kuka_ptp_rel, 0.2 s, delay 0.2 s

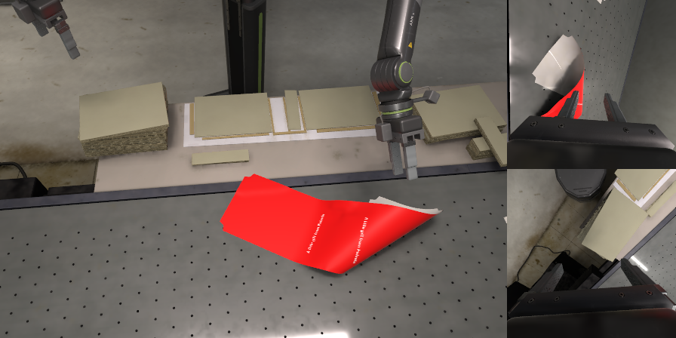R joints 58 -21 61 -6 -116 27, 589 57 320, 0 0 -100, 0 100 0, 110. L joints -26 70 71 31 -27 -24, 302 823 194, 40 60 -69, 42 55 72, 47. Torso joints 945. Camera 866 872 919, -42 -35 -84, -64 77 0

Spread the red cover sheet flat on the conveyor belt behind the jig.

R: PTP_REL {A1 -0.06, A2 0.00, A3 0.12, A4 -0.03, A5 -0.06, A6 -0.04}
L: PTP_REL {A1 2.09, A2 0.59, A3 -5.46, A4 9.81, A5 -0.36, A6 -11.00}
L: GRIP(50.3)
